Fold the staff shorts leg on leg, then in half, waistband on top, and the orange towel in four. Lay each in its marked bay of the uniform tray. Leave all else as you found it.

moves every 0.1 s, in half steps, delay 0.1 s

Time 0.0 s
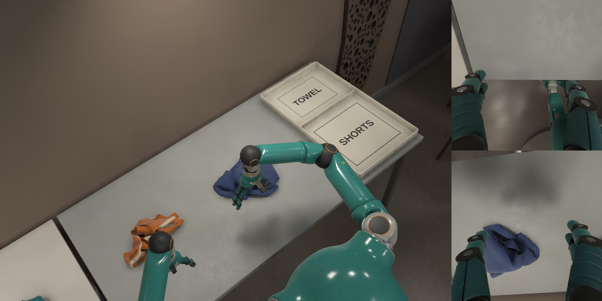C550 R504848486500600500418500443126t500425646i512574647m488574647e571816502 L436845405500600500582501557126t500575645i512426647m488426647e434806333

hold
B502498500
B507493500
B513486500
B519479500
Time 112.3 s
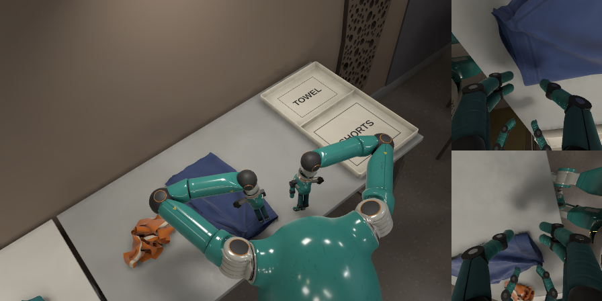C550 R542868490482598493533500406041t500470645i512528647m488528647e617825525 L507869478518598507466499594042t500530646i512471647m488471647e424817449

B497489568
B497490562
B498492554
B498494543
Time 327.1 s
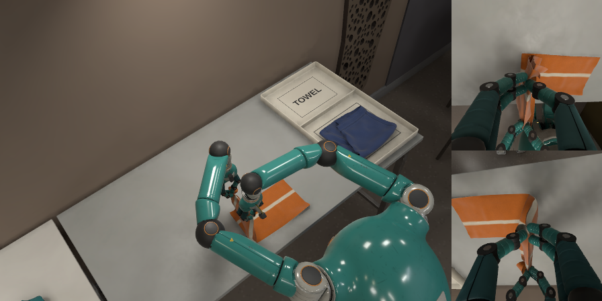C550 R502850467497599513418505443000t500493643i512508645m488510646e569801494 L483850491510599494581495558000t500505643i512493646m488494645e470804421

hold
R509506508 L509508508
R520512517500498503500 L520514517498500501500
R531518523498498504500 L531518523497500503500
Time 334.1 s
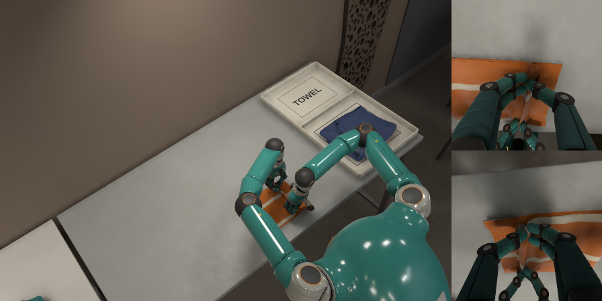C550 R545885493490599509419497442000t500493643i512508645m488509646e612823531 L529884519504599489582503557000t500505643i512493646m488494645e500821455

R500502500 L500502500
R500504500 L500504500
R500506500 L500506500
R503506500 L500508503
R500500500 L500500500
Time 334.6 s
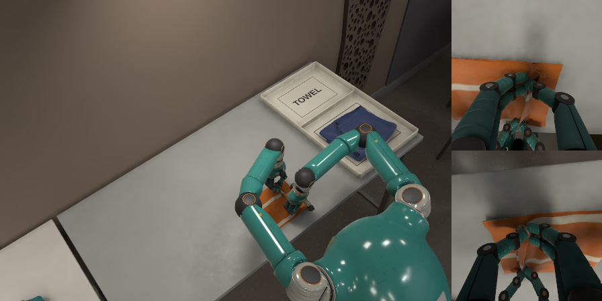C550 R545886493490599509419497442000t500493643i512508645m488509646e612824531 L529885519504599489582503557000t500505643i512493646m488494645e500822455

hold
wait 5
R502500499
hold
R500502500 L498502501
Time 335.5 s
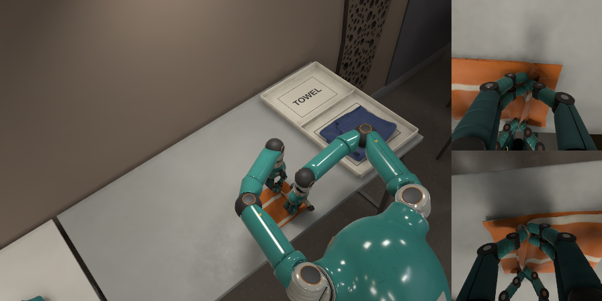C550 R545886493490599509419497442000t500493643i512508645m488509646e612823531 L529885519504599489582503557000t500505643i512493646m488494645e500821455

hold
R501502502t500510495i500492497m500491496 L501502502t500490495i500509496m500509496
R503502500t500503499i500497500m500496499 Lt500497498i500504498m500504498
R504502502t500494501i500504501m500503500 L503498503t500508502i500494501m500494501
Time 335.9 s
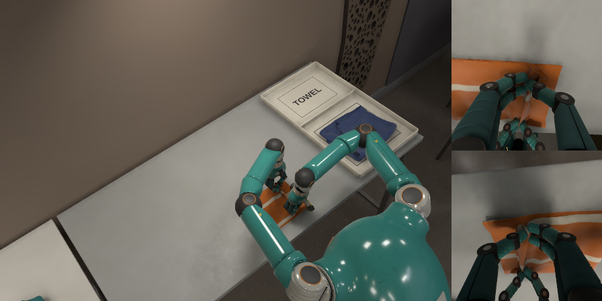C550 R546886493490599509419497442000t500493643i512509645m488509646e612824531 L529885519504599489582503557000t500505643i512493646m488494645e500822456

R505502503t500494502i500503501m500503501 L504498505i500495501
R505502503t500488502i500510501m500509501 L505500503t500514502i500489501m500488501
R504502505t500494502i500504501m500504501 L505500503t500507501i500495500m500494501
R504502505t500492501i500508501m500508501 L505500503t500508500i500492500m500492500
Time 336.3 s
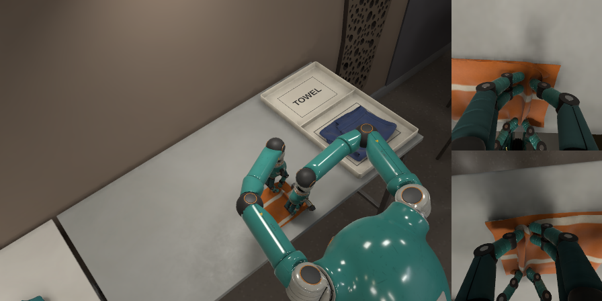C550 R547886494490599509419497442015t500483646i512515647m488515647e614824531 L530884520504599489582503557016t500517645i512485647m488484647e501822456

R504502505t500498500i500502500m500502500 L505500503t500502500i500498500m500498500
R504502505t500494500i500507500m500507500 L505500503t500506500i500493500m500493500
R505502503t500498500i500502500m500502500 L505500503t500502500i500498500m500498500
R505502503t500493500i500507500m500507500 L505502503t500507500i500493500m500493500
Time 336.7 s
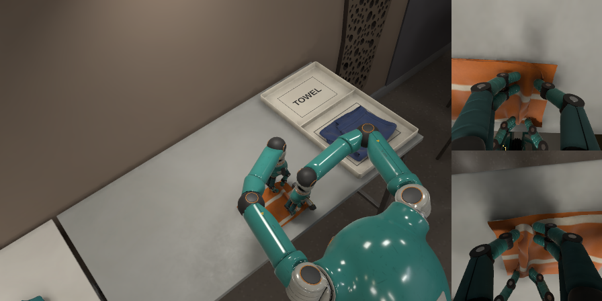C550 R548887495490599509419497442025t500478646i512520647m488520647e615824531 L531885520504599489582503557025t500522645i512480647m488479646e503822457

R504502505t500498500i500502500m500502500 L505500503t500502500i500498500m500499500
R504502505t500493500i500507500m500509500 L504500505t500507500i500492500m500493500
R505502503m500508500 L504500505
Rm500509500 L504500502i500495500
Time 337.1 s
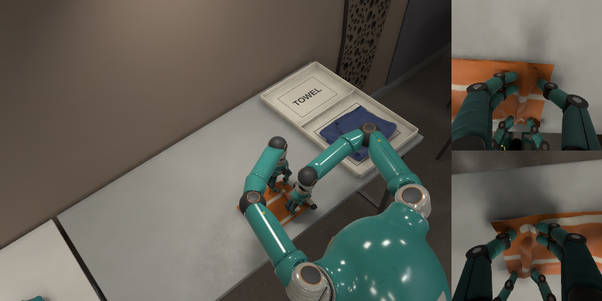C550 R549887496490599509419497442036t500473646i512525647m488526647e616824532 L532885521504599489582503557036t500527645i512474647m488474647e504822458

R501500502 L503500500
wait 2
Rm500498500
Rm500497500
R500498500 L500498500
R500492500m500498500 L500494500
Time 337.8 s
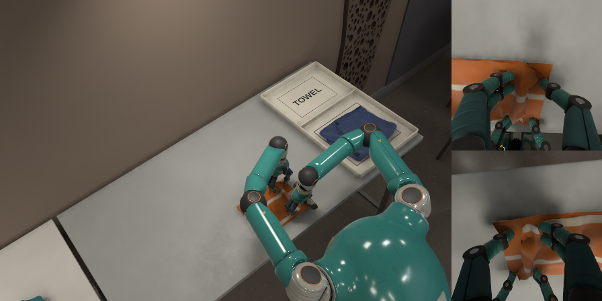C550 R549887496490599509419497442041t500471646i512527647m488530647e617824532 L532885521504599489582503557040t500529645i512472647m488472647e504822458

R500486500 L500490500
R500482500 L500486500
R500478500 L500482500
R500476500 L500480500
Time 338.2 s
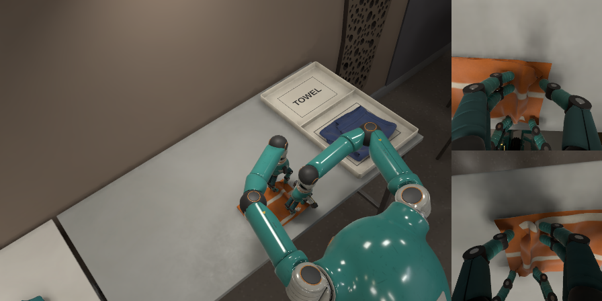C550 R549884496490599509419497442040t500471646i512527647m488528647e617822532 L532882521504599489582503557040t500529645i512472647m488472647e504820458

R500478500499500498500 L500482500
R500482500 L498486501500498500500
R500484500 L498488501
R500488500 L500490500
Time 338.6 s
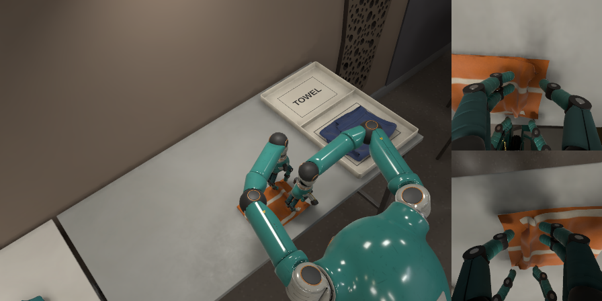C550 R549879496490599508419497442040t500471646i512527647m488528647e617820532 L532878521504599489581503558040t500529645i512472647m488472647e504818458

R500492500
L500498500
hold
hold
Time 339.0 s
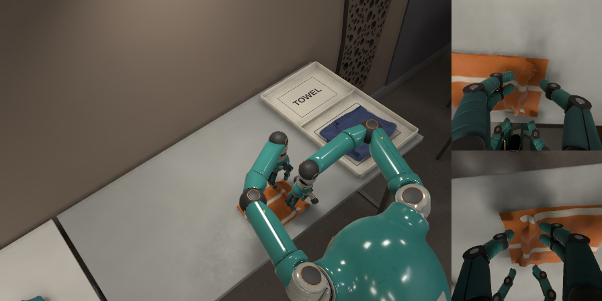C550 R549878496490599508419497442040t500471646i512527647m488528647e617819532 L532877521504599489581503558040t500529645i512472647m488472647e504818458

R496492498502500499500 L484482490
R493482495 L464464481502498499500
R488474492503500497500 L447450470503494497500
R484474490503502497500m500499500 L436448461502492499500
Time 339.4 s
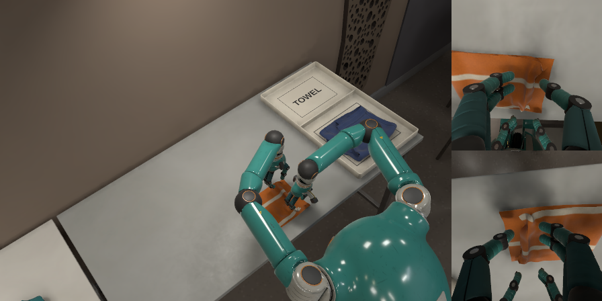C550 R548875495491599510419498442040t500471646i512527647m488528647e614817531 L526871518505599491580502560040t500529645i512472647m488472647e497814453

R478480490503502497500 L428454452503492500500
R475490487502500496500t500501500 L425466446503490500500
R471496485502500496500 L424474441503488500500
R466496485500500497500i500499500 L426478437503488500500
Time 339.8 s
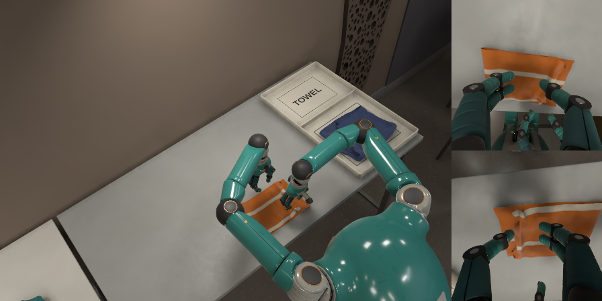C550 R542872492494599511418502442039t500471646i512527647m488528647e607815529 L510863506505600494576500565040t500529645i512472647m488472647e481810439

R461498483500500497500m500499500 L426482434504488502500
R460498482500500497500t500501500 L428484433504490502500
R459498483500500497500 L429484432503490500500
R457498485500500497500t500501500i500499500 L431486430503488500500
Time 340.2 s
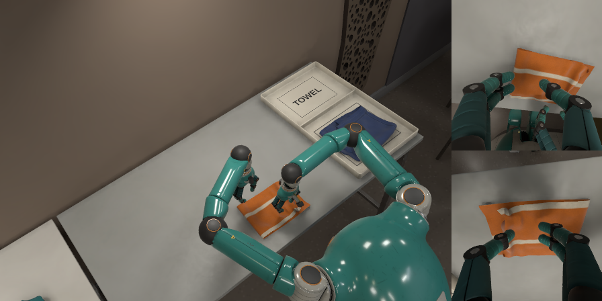C550 R534871489496599511418503443037t500472646i512527647m488527647e597815524 L494859491505600498570498571040t500529645i512472647m488472647e469808421

R456500483t500501500m500499500e454494472 L432488429503488500500e466486410
R453500483502500499500e455490470 L434488428504490502500
R453498483502500499500t500501500i500499500m500498500 L437486425504488502500
R454500484502500496500 L437488422503486500500t500501500i500499500m500498500
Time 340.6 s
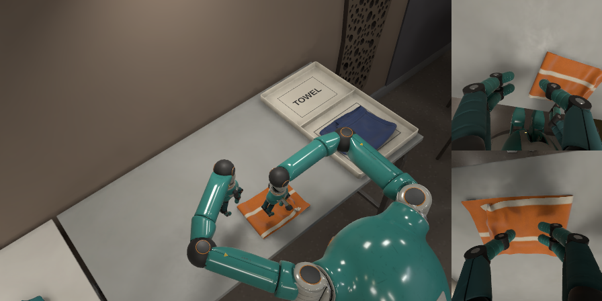C550 R524871485498599511418505443036t500473646i512526647m488526647e588814518 L480856475504600502563496577040t500529645i512472647m488472647e463805401

R454504487 L443488420502484499500
R454508490500500497500t500501500i500499500 L450490416500482497500t500503500i500497500m500497500
R455512492 L459490411500480497500t500502500i500498500
R457518493502502499500 L467488409500480497500t500503500i500497500m500498500
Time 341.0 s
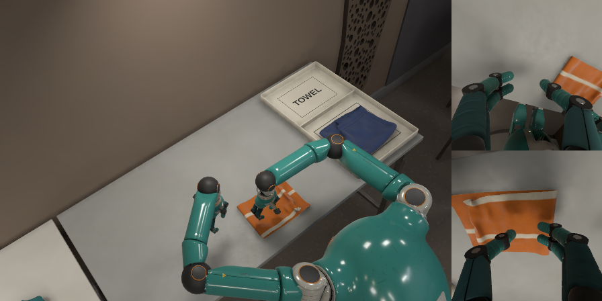C550 R514872483501599512418508443034t500474646i512525647m488525646e579815510 L469854457505600504552494585044t500531645i512470647m488470647e462803380

R458522495 L475490405499482496500
R458522495502500499500i500499500m500499500 L479492407499482496500t500502500i500498500m500498500
R465522496 L484494415500484497500
R469520498502500499500 L489494427500486497500t500501500i500498500
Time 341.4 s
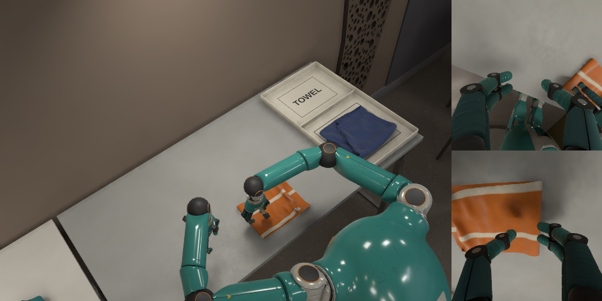C550 R505877481503599512418510443033t500474646i512524647m488524646e572818503 L464852437507600506540492591048t500533645i512468647m488468647e467800360

R477516499 L495496446499490498500i500499500m500499500
R483510499500500500500 L497498463499494498500
L498500480499496498500
R497502500 L499500493
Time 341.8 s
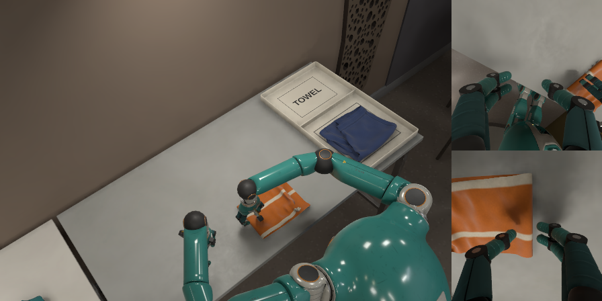C550 R501880481504599513418510443033t500474646i512524647m488524646e569819499 L464852428508600506535492593049t500534645i512467647m488467647e471798351

hold
hold
R501504502
R501508502
R503514503
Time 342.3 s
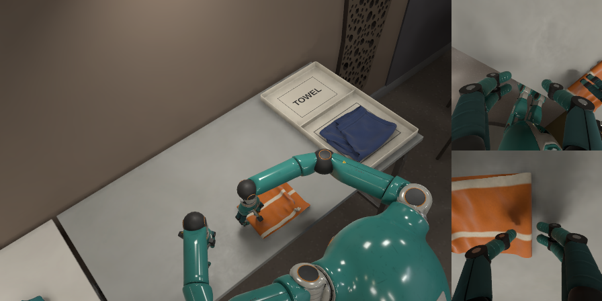C550 R501880482504599513418510443033t500474646i512524647m488524646e569820499 L463852428508600506535492594049t500534645i512467647m488467647e471798351

R503516503
R503516503499500498500
R501514502
R501512502
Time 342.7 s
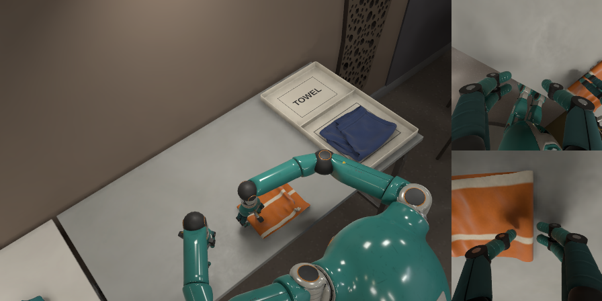C550 R502884482504599512418510443033t500474646i512524647m488524646e570822499 L463852428508600506535492594049t500534645i512467647m488467647e471798351

R501508502
hold
hold
hold
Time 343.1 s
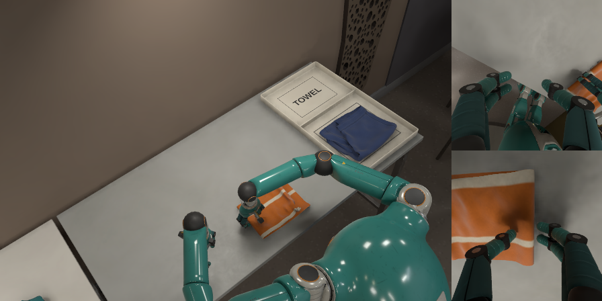C550 R502885482504599512418510443033t500474646i512524647m488524646e570823500 L463852428508600506535492593049t500534645i512467647m488467647e471798351

R500502500
R500504500
R500508500
R498510501
R498510501
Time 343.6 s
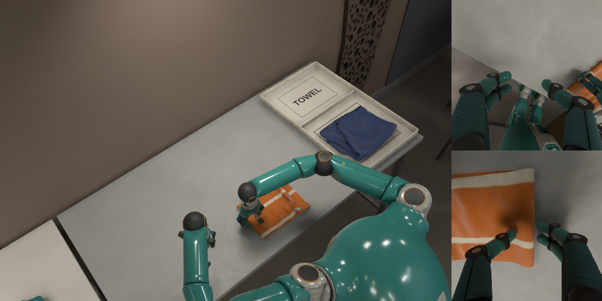C550 R502886482504599512418510443033t500474646i512524647m488524646e570824500 L463852428508600506535492593049t500534645i512467647m488467647e471798351

R500510500501498502500
R500508500
R500500500500500500500
hold
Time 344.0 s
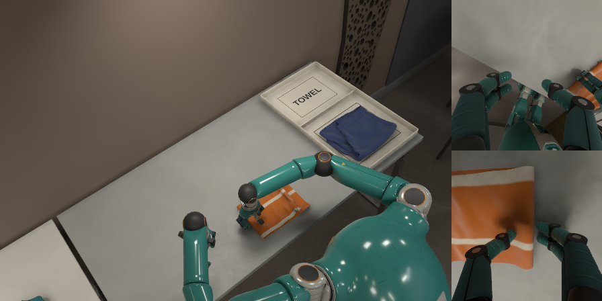C550 R502887482503599512419510443032t500474646i512524646m488524646e570824500 L463852428508600506535492593049t500534645i512467647m488467647e471798351

Ri500501500
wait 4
R500502500
R501504502
R501506502
Rt500503500i500498501m500497500
R501506502t500505499i500498500
Rt500511497i500493499m500493498
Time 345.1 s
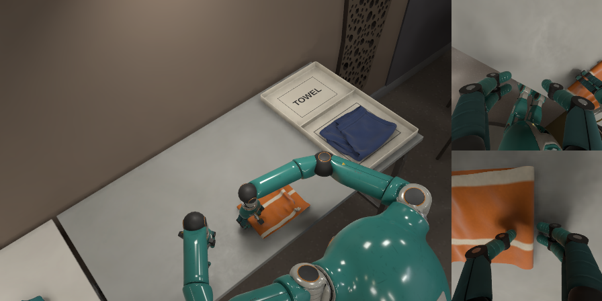C550 R502887482503599512418510443031t500475646i512523646m488523646e570824500 L463852428508600506535492594049t500534645i512467647m488467647e471798351

Rt500516494i500488497m500488496
Rt500511496i500491498m500491497
Rt500510497i500491498m500491498
R500502500t500501501i500498500m500498501
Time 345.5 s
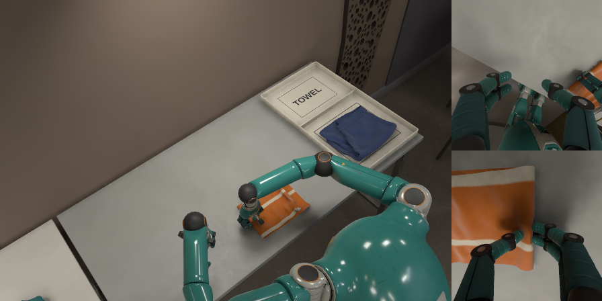C550 R502888483504599512418510443007t500489641i512514644m488513644e570825500 L463852428508600506535492593049t500534645i512467647m488467647e471798351

R500504500t500498502i500500501m500501501
R500506500t500496503i500502502m500502502
hold
Ri500502502
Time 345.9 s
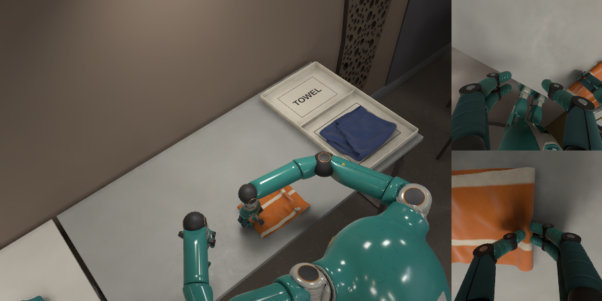C550 R502888483503599512418510443007t500488643i512512644m488514645e570825500 L463852428508600506535492593049t500534645i512467647m488467647e471798351

Rt500499501i500502502m500499500
Rt500500501i500501501
Rt500505499i500498500m500495499
R501504502t500510496i500494498m500491497
Rt500515492i500489496m500487495
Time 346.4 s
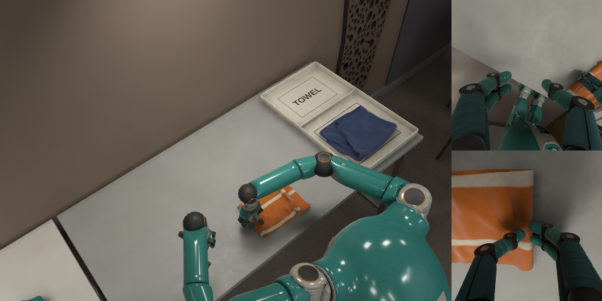C550 R502888483504599512419510443000t500493642i512510644m488509644e570825500 L463852428508600506535492594049t500534645i512467647m488467647e471798351

R500504500t500515493i500488496m500488495
R500504500i500490497m500490496
hold
Ri500491497m500490496
R500506500t500511494i500490496
Rm500489496
Rt500512494
hold
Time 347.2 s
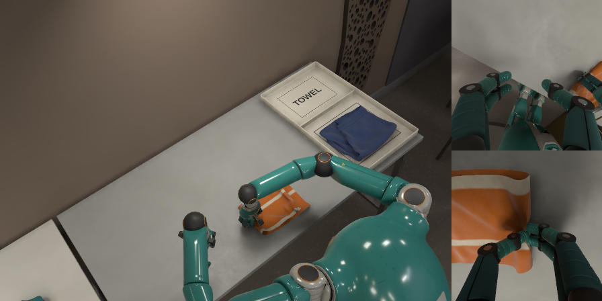C550 R502889483504599512418510443000t500496642i512506643m488506644e570825500 L463852428508600506535492593049t500534645i512467647m488467647e471798351

hold
R504494502
R504482502i500490496
R505468503m500489495
R508460503498500501500t500513494i500489496
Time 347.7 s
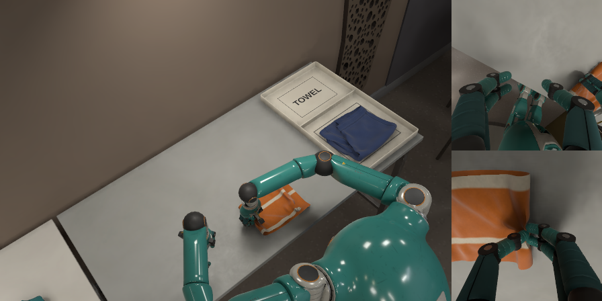C550 R503884483503599512419510443000t500496642i512506644m488506644e571823501 L463852428508600506535492593049t500534645i512467647m488467647e471798351

R508460506
R509460508498500501500t500513493
R512460508498500501500t500513493i500488495m500488495
R515460511t500514493
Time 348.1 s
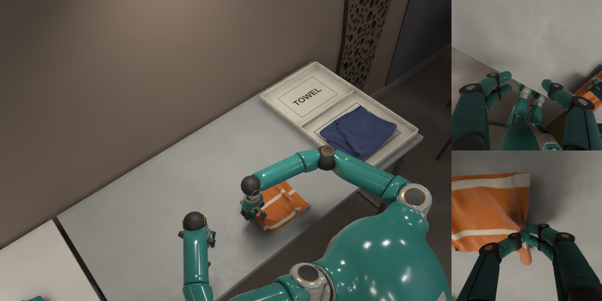C550 R505876484502599511418508443000t500496642i512506645m488506645e573819504 L463852428508600506535492593049t500534645i512467647m488467647e471798351

R515460511498500501500
R516462512498500501500t500514492m500487494
R518464514498500501500t500514492i500487494
R519466513498500501500e523476520
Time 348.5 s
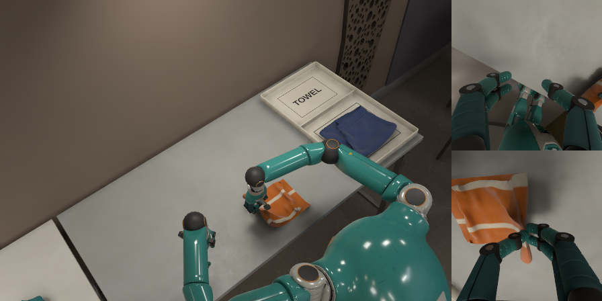C550 R509868487501599510418507443000t500496643i512506645m488506645e577815508 L463852428508600506535492593049t500534645i512467647m488467647e471798351

R519470513498500501500
R515474511498500501500
R511482509
R508488506
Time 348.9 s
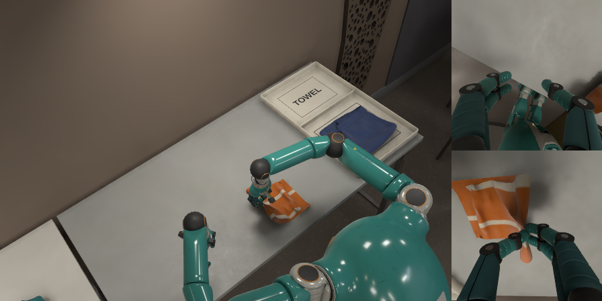C550 R512862489500600510418505443000t500496643i512506645m488506645e581811512 L463852428508600506535492594049t500534645i512467647m488467647e471798351

R504494502
hold
hold
hold
R507490505498500501500
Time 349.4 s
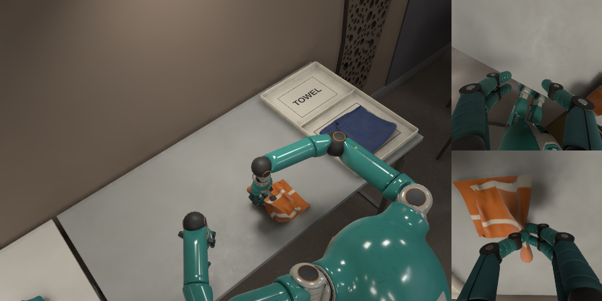C550 R512861490500600509418505443000t500496643i512506645m488506645e581811512 L463852428508600506535492594049t500534645i512467647m488467647e471798351

R514480509
R519470515498500501500
R523464517498500501500
R524462519498500501500
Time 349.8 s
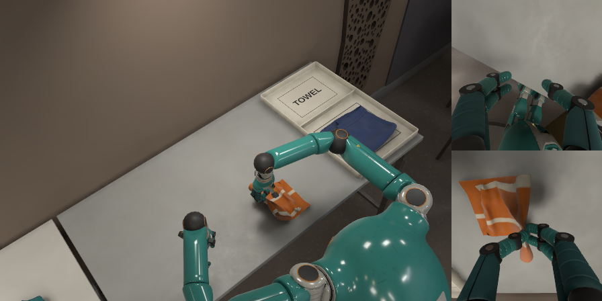C550 R516856492498600508418504443000t500496643i512506645m488506645e585808515 L463852428508600506535492593049t500534645i512467647m488467647e471798351

R524462519498500501500
R523462520497500503500
R523462520
R523462520498500501500
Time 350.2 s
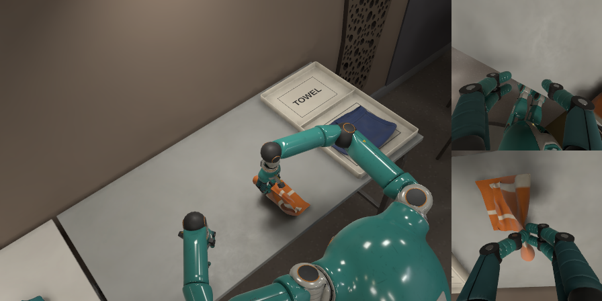C550 R521848496497600507418501443000t500496643i512506645m488506645e591805519 L463852428508600506535492593049t500534645i512467647m488467647e471798351

R522460518e525476510
R524462519498500501500e531466510
R524462519e534462508
R523462520e528466505
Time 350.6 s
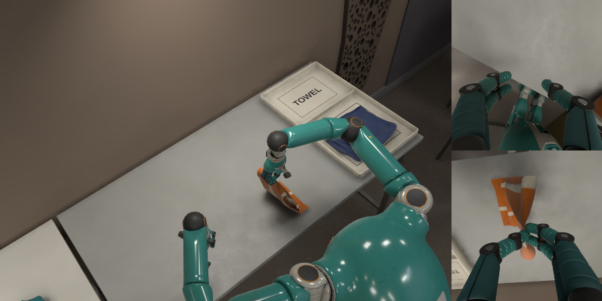C550 R527839501495600506418500443000t500496643i512506645m488506645e597798521 L463852428508600506534492594049t500534645i512467647m488467647e471798351

R520462520e521474503
R520464520e524476503
R521458521e530464500
R523460520e526466499
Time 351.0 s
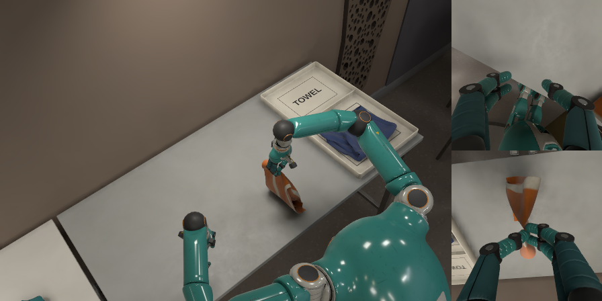C550 R530831504495600506418499442000t500496643i512506645m488506645e603792522 L463852428508600506535492593049t500534645i512467647m488467647e471798351

R520462520e521478500
R517468520e519474497
R515472517e522468494
R512478511
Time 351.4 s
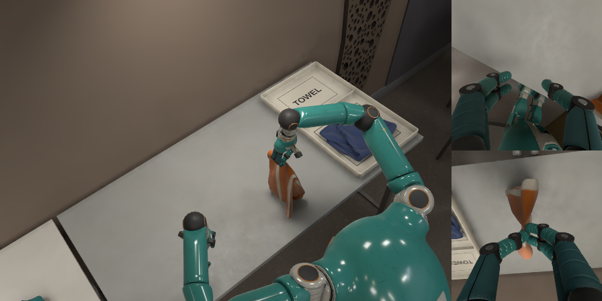C550 R535823509495600506418499442000t500496643i512506645m488506645e608786521 L463852428508600506535492593049t500534645i512467647m488467647e471798351

R508484506
R504492505
hold
hold
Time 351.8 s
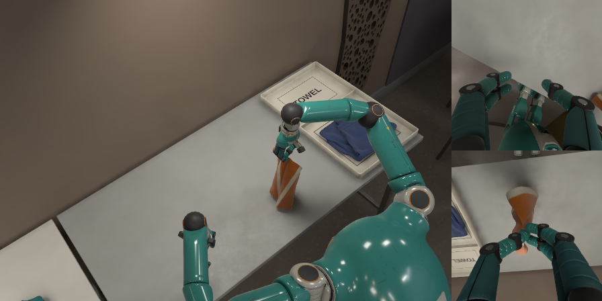C550 R536821510495600506418499442000t500496643i512506645m488506645e609785521 L463852428508600506535492594049t500534645i512467647m488467647e471798351

hold
hold
hold
hold
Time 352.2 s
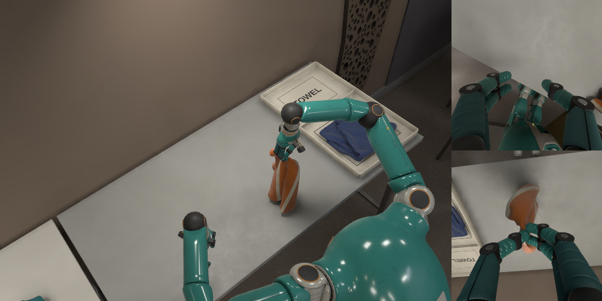C550 R536821510495600506418499442000t500496643i512506645m488506645e609785521 L463852428508600506535492593049t500534645i512467647m488467647e471798351

hold
hold
hold
hold
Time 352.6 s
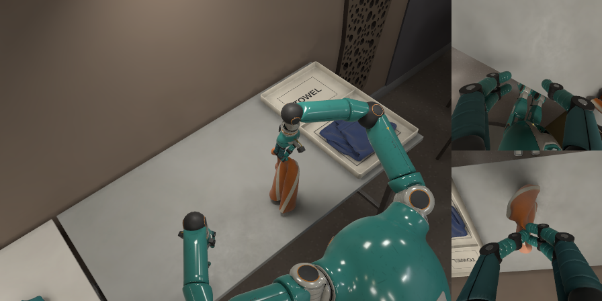C550 R536821510495600506418499442000t500496643i512506645m488506645e609785521 L463852428508600506535492593049t500534645i512467647m488467647e471798351

hold
hold
hold
hold
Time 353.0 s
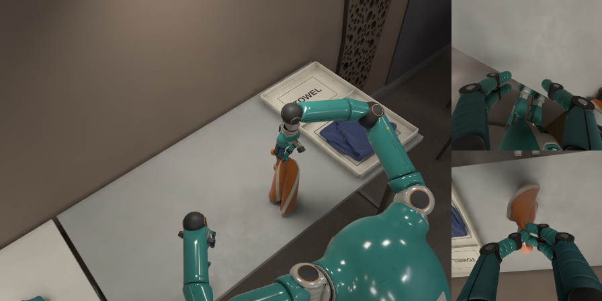C550 R536821510495600506418499442000t500496643i512506645m488506645e609785521 L463852428508600506535492593049t500534645i512467647m488467647e471798351

hold
hold
hold
hold
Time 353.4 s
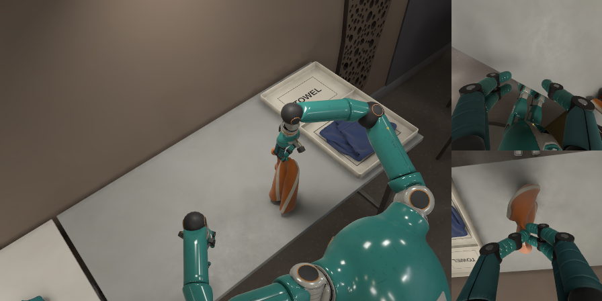C550 R536821510495600506418499442000t500496643i512506645m488506645e609785521 L463852428508600506535492594049t500534645i512467647m488467647e471798351

hold
R489502491503500500500
R478506482
R466510474504500499500
R461514468504500499500
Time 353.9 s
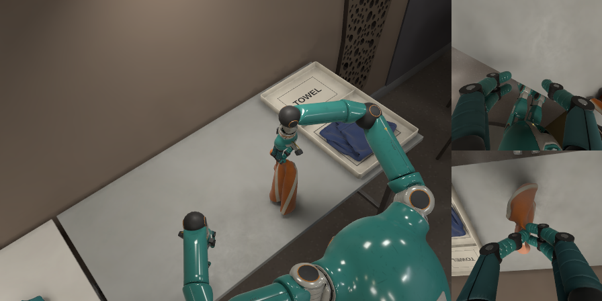C550 R532822507496600508418501442000t500496643i512506645m488506645e604785519 L463852428508600506535492594049t500534645i512467647m488467647e471798351

R458518465506500498500
R460520466
R461524468504500499500
R465528469503500497500e462502475
